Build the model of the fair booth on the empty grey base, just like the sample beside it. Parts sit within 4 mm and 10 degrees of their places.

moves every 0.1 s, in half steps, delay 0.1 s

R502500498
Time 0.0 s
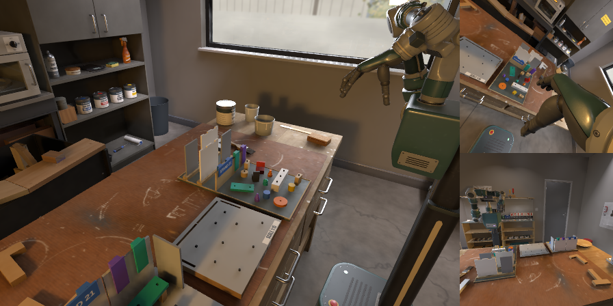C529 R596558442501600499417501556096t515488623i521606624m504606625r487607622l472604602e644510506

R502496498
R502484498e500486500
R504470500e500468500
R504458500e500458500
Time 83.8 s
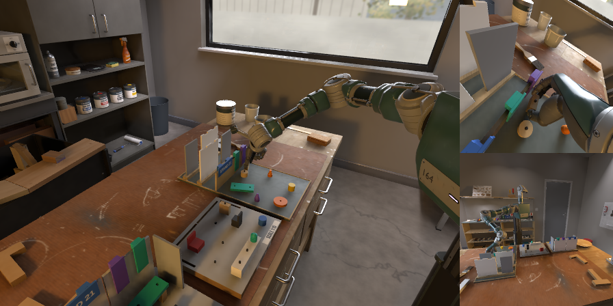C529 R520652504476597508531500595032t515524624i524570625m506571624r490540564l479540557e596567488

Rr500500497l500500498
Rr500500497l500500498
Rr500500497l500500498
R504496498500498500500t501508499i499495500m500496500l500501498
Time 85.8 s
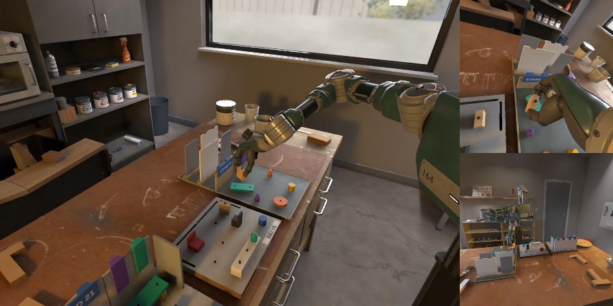C529 R509631451481597488447500585031t515523624i524569626m506569625r490543556l478542551e592566487

R450498406500462500500
R450500406500462500500t501509499m501496499
R452508405500464500500m501497499e439520469
R455522409500466500500t501508499
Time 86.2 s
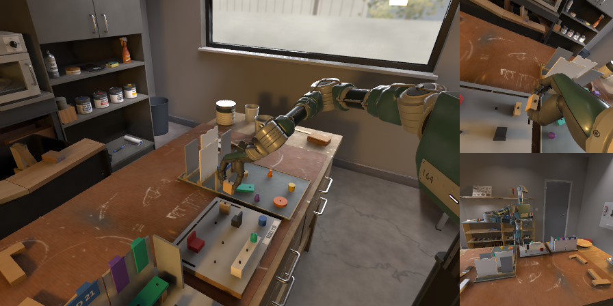C529 R498631430485597483425500566031t515523624i524569626m506569625r490543556l478542551e578571481

R464544427500474500500t501507499i499496499m500498499
R476562450500482500500t501506499r500500501l501499501
R490558475498490500500t501505499i499497499r500499502l501499502
R499542492m500498499r500499503
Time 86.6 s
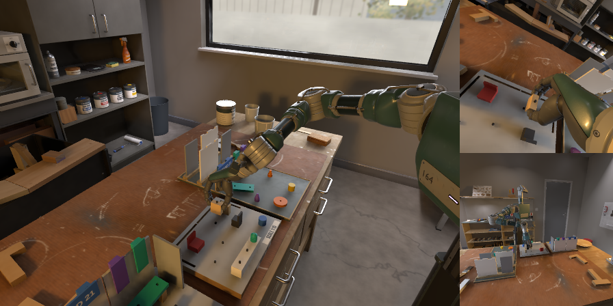C529 R490642417489598481415501552032t515523625i524569625m506569625r490543557l478542552e571578474

R504522498500500502500t501505499l500499502
Rt501507499i499496500
Rt501510498i499495499m500497499
Rt501511498i499494499m500496499r500501498l500501498
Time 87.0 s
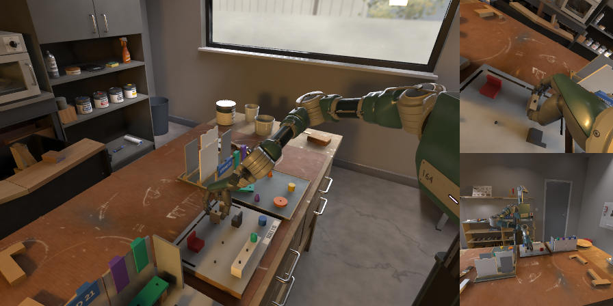C529 R490646416489597480414500552032t515523625i524569626m506569625r490542559l478540554e571579474

Rt501510498
Rt501509498m500497499r500501498
Rt501508498i499495499
hold
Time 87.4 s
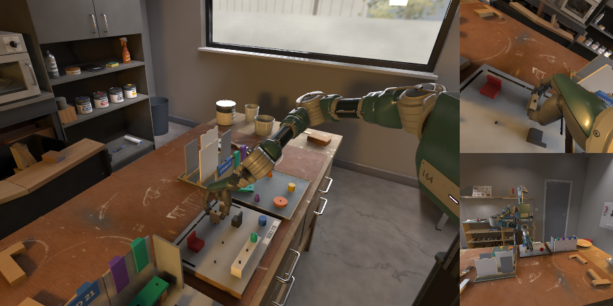C529 R490646416489597480414501552031t515523624i524569626m506569625r490543557l478541552e571579474

hold
R502502500500506500500t501510498i499494499m500497499
R502504502502512500500r500500499
R502508500502510500500m500496499l501500499
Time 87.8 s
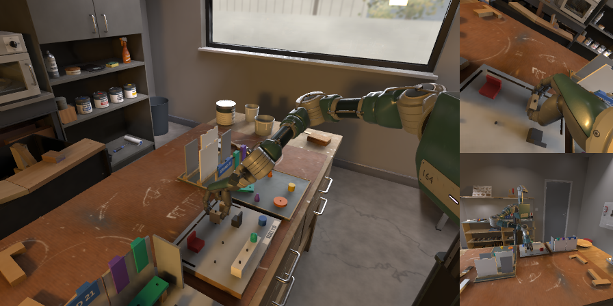C529 R491646417488597481416501554031t515523624i524569626m506569625r490543557l478541552e570580473

R502510498
R502510498
R502508498m500497499
R502504498
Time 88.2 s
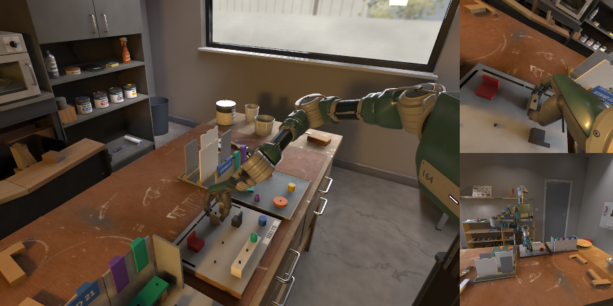C529 R490648417488598482418500557031t515523624i524569626m506569625r490543556l478541551e570581473

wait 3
Rt501507499i499496499m500498500
Rt500502500i500499500m500499500
Rt500499500i500501500m500501500
Rt500499500i500501500m500501500
Rt500498500i500502500m500502500
Rt500498500i500503500m500503500
Rt500495500i500507500m500506500r500499501l500499501
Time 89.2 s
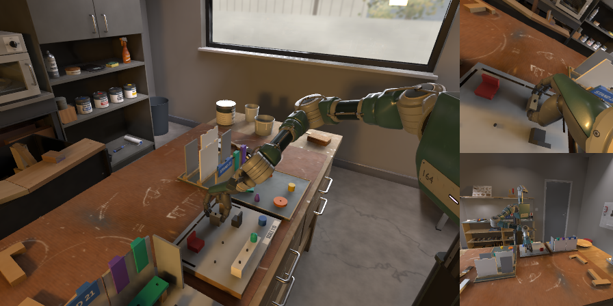C529 R490649417488598482418500557035t515521624i524571626m506570625r490543556l478541551e570582472

Rt500490500i500511499m500511500r500498504l501498503
Rl500498505
Ri500505500m500506500r500499507
hold
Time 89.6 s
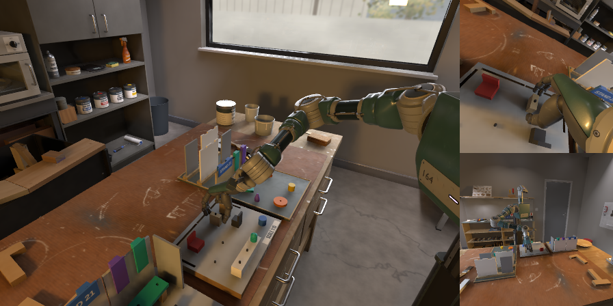C529 R490649417488598482418500557055t515512624i524582625m506581625r490541560l478539555e570582472

Rr500500504l501500502
Rr500500502
Rl500500502
Rr500500501l500500502
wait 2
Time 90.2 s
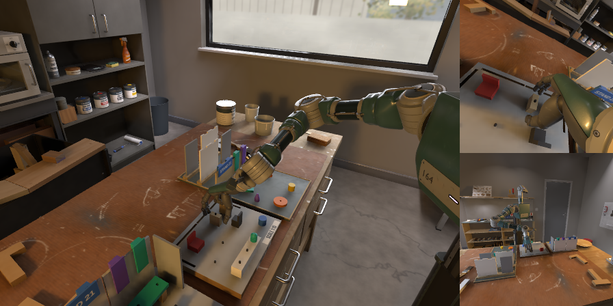C529 R490649417488598482418500557057t515510624i524583626m506582625r490540566l479539559e570582472

R502496498l500500501
R504492500
R502480500e498484504
R504466502500502498500
R509454515502512498500
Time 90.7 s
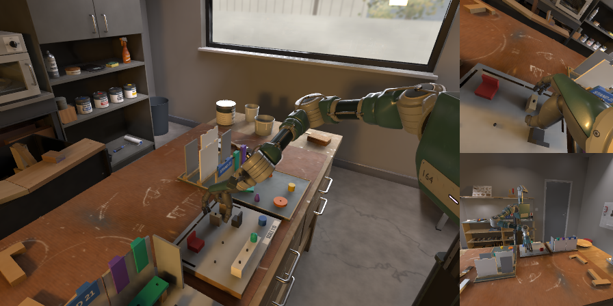C529 R491647417488598482418500557057t515510624i524583626m506582625r490541566l478539560e570580473

R519454537504524496500
R529472562504538494500
R538494579503548490500
R541506587505554490500
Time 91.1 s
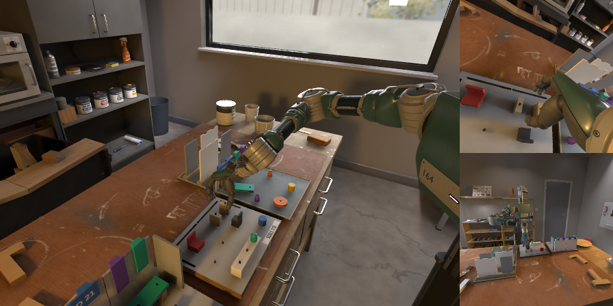C529 R495639427488598486432502573057t515510624i524583626m506582625r490541566l478539560e574576477

R541510587505556490500e517492513
R541512587505556490500e515492511
R541512587505554490500e517494511
R541514587507554487500e515496509
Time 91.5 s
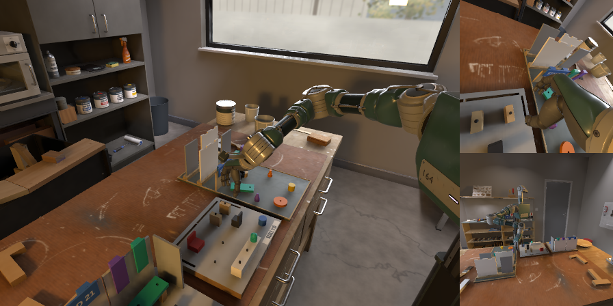C529 R504642447492599493467504594057t515510624i524583626m506582625r490541566l478539560e578574480

R539516585507554489500
R536526577505548492500
R531536564503538492500
R519536539504524494500
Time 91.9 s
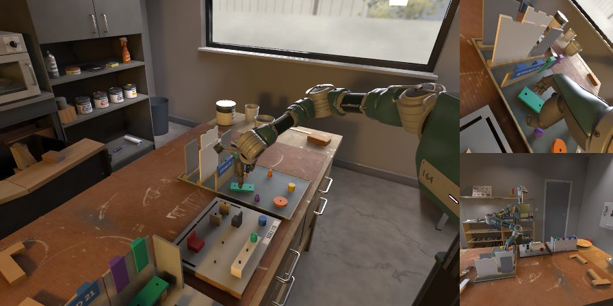C529 R512647465498600499504501600057t515510624i524583626m506582625r490541566l478539560e580575481

R509530515502510498500
R502516502
R502504498
hold
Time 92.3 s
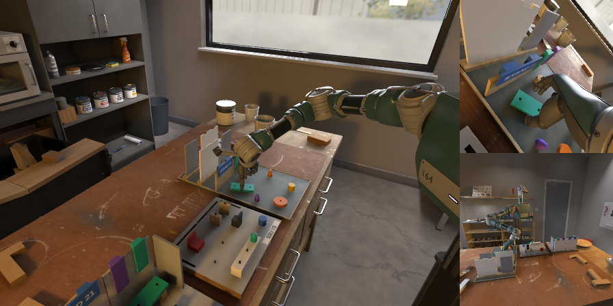C529 R514652469500600500512500599057t515510624i524583626m506582625r490541566l478539560e580577480

hold
hold
R504510498
R504520496
R504522496
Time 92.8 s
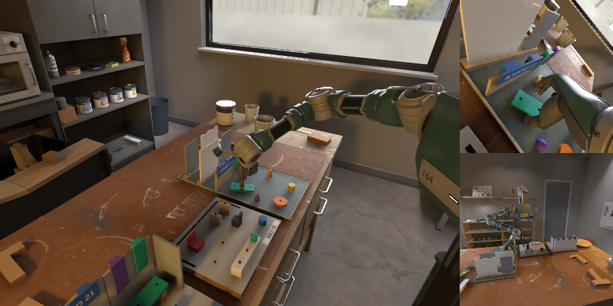C529 R514654469500600500511500599057t515510624i524583626m506582625r490541566l478539560e580578480

R502518498
R502510498
hold
hold
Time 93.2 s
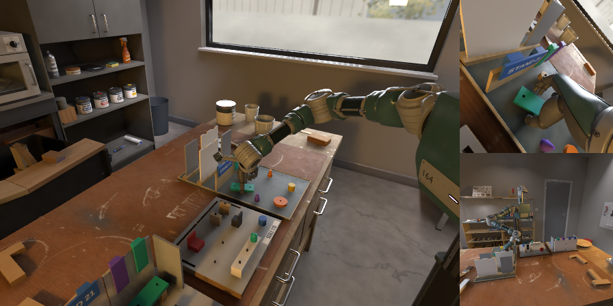C529 R514657469500600500511500599057t515510624i524583626m506582625r490541566l478539560e579579479

R502500498
R502502498
R502504498
R502498498
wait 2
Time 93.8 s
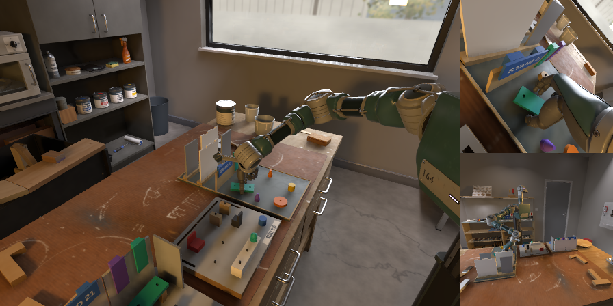C529 R514657468500600500511500599057t515510624i524583626m506582625r490541566l478539560e579579479

hold
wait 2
Rt500505500i500495500m500495501
Rt500511500i500490500m500490501
Rt501504500i500499500m500499500
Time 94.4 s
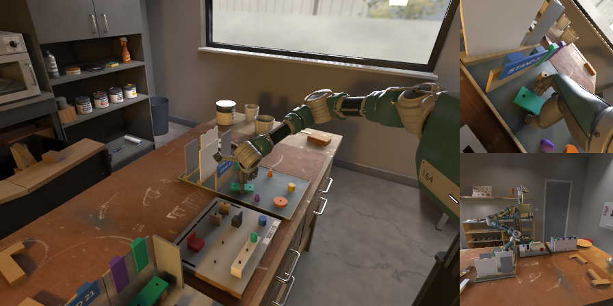C529 R514657469500600500511500599048t515515624i524578626m506578626r490541566l478539560e579579479

Rt501509499i500497499m500496499r500500498l501500498
Rt501514498i500494499m500493498r500500497
Rt501515498i499491499l501500497
Rm500493498r500500497
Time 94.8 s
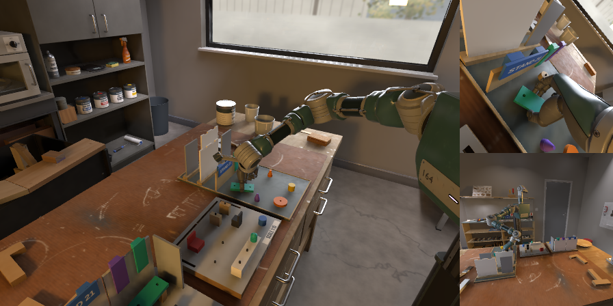C529 R514657468500600500511500599038t515522624i524575625m506575625r490540563l479539557e579579479

Rt501513497i499493499m500492498r500500497l501500497
Ri500492499r500500497
Rr500500497l500500498
Rr500500497l500500498
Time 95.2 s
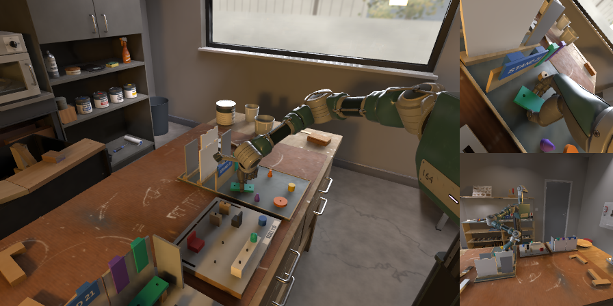C529 R514657469500600500511500599038t516522624i524574625m506574625r490540560l479539554e579579479

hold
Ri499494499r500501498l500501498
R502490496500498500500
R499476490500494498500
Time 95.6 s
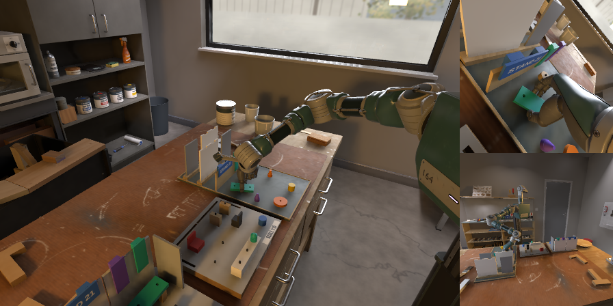C529 R514656468500600500511500599038t516522624i524574625m507574625r491541557l479540552e579579479

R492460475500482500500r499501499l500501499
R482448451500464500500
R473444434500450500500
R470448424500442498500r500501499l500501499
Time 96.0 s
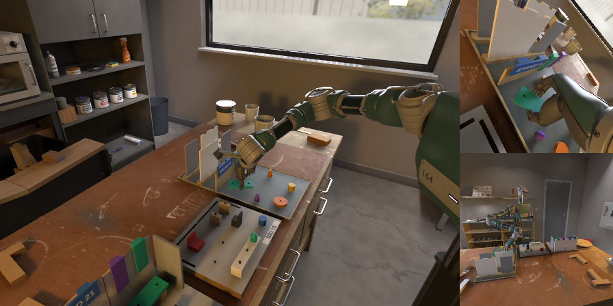C529 R510647460500600500487500599033t516524624i523573625m506572624r490542557l478541551e579576480

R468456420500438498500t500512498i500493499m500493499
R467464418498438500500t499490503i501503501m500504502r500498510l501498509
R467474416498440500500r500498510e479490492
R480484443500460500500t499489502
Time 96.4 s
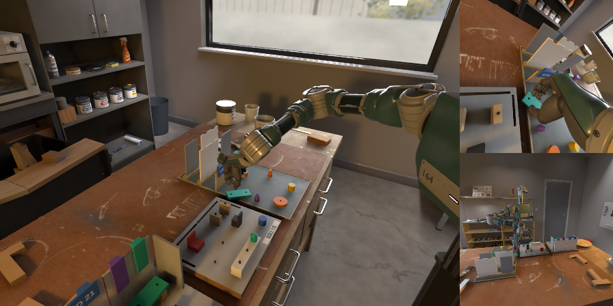C529 R503639442502600499445501583030t515526624i524570625m506570625r490540564l479539558e575574478

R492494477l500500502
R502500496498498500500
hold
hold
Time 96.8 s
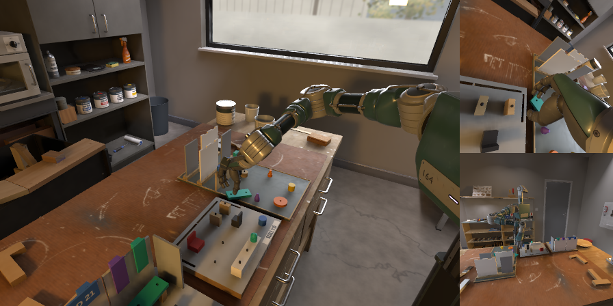C529 R501638440502600499439502579035t515522624i524572625m506572625r490540566l479539560e574574478

hold
R509498509500506500500t500497500i500503500m500503500
R516500523498514502500t500492500i500508500m500509500
R527516540496524502500t500490500i500510500m500510500
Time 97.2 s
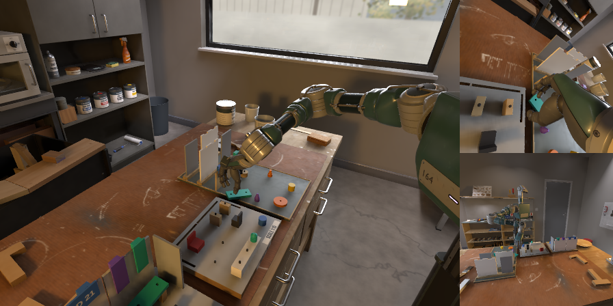C529 R503639442501600499443502582041t515519624i524575626m506575625r490540566l479539560e576574479

R536534553496532502500
R539544557496536502500
R534544553496534502500
R527534540496526502500
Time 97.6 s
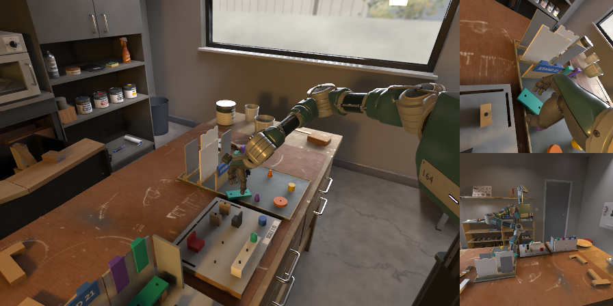C529 R509646453499600496462504592056t515512624i524582626m506582625r490540566l479539560e581574481

R518522525498516502500
R509510511
R504502504500502500500
hold
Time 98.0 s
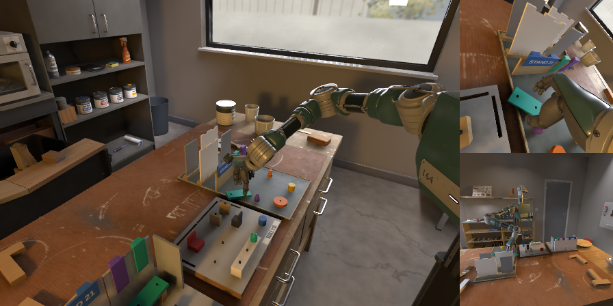C529 R512650458498600494471505596056t515512624i524582626m506582625r490540566l479539560e584575482

hold
hold
R502510500
R502522502500502502500
R502528500
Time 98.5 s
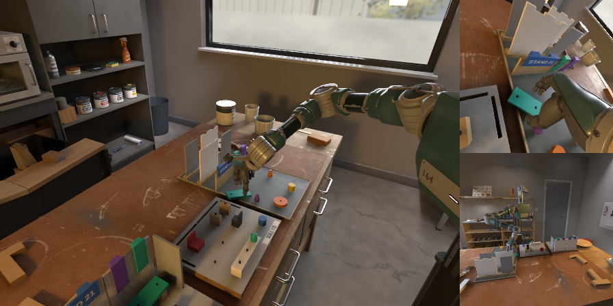C529 R512651458498600494471505596056t515512624i524582626m506582625r490540566l479539560e584575482

R504524498
R502514498
hold
hold
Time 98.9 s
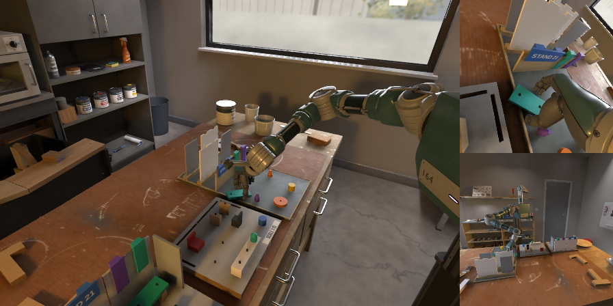C529 R512656458497600494472505596056t515512624i524582626m506582625r490540566l479539560e584577482

hold
Rt500506500i500494500m500494500
Ri500490500m500490500
Ri500495500m500495500
Rt500504500i500495500m500495500
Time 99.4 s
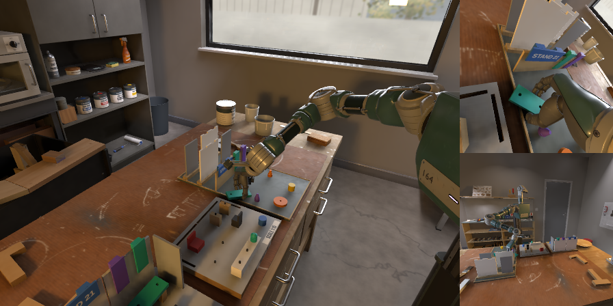C529 R512656458497600494472505596042t515517624i524574626m506574625r490540566l479539560e584577482

Rt500504500
Rt500504500
Rt500503500
Rt501508499i499496499m500497499r500500498l500500498
Rt501513497i499493498m500494498r500500497
Rt501514497l501500497
Rt501515497i499491499m500492498r500500497
